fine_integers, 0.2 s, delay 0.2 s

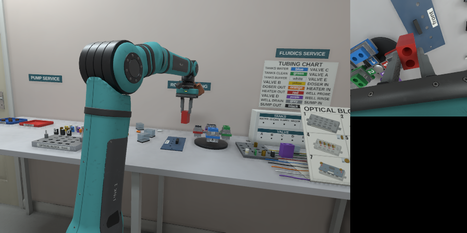R 591 -323 187, 0 1 -100, 52 85 0, 32. Base. Camera -320 -126 312, 97 -15 -17, -14 -99 5
59134,-32263,18729,-8450,-30199,-72,3176,0,0,0

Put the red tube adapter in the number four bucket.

61748,-40492,17214,-4665,-31073,1,2676,4,4,0
